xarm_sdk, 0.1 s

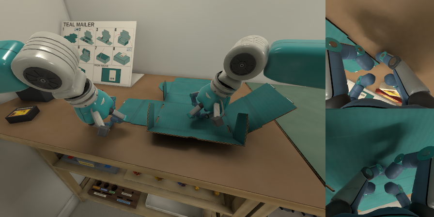R 507 -25 5, 28 27 -92, 64 66 39, 0, tips 0 9 118, 19 0 91, 0 20 91, -19 0 91. L 408 235 11, 41 1 -91, -91 -2 -41, 6, tips 0 0 123, 19 0 91, 0 -19 91, -20 0 91. Base. Head 13 34. Camera 160 19 258, 81 18 -56, 22 -98 0
right.set_servo_cartesian([506.9, -24.9, 4.9, 157.0, 0.5, 135.6])
right.set_gripper_position(0)
right.move_thumb(0.0, 8.7, 117.6)
right.move_index(19.1, 0.0, 90.9)
right.move_middle(0.0, 19.6, 91.0)
right.move_ring(-19.2, 0.0, 90.8)
left.set_servo_cartesian([407.7, 234.7, 11.0, -155.5, -0.2, -88.8])
left.set_gripper_position(38)
left.move_thumb(0.0, -0.1, 123.0)
left.move_index(19.5, 0.0, 90.8)
left.move_middle(0.0, -19.2, 90.9)
left.move_ring(-19.6, 0.0, 90.7)
base.move(0.0, 0.0, 0.0)
head.move(12.6, 34.3)

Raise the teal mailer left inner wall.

right.set_servo_cartesian([504.6, -27.6, -16.2, 158.9, 0.2, 135.5])
right.set_gripper_position(283)
right.move_thumb(0.0, -35.7, 133.0)
right.move_index(19.6, 0.0, 90.6)
right.move_middle(0.0, 19.3, 91.5)
right.move_ring(-19.6, 0.0, 90.6)
left.set_servo_cartesian([412.6, 234.8, 10.8, -155.6, -0.2, -88.7])
left.set_gripper_position(43)
left.move_thumb(0.0, 0.7, 123.4)
left.move_index(19.9, 0.0, 91.4)
left.move_middle(0.0, -19.6, 91.5)
left.move_ring(-19.8, 0.0, 90.7)
base.move(0.1, 0.0, 0.0)
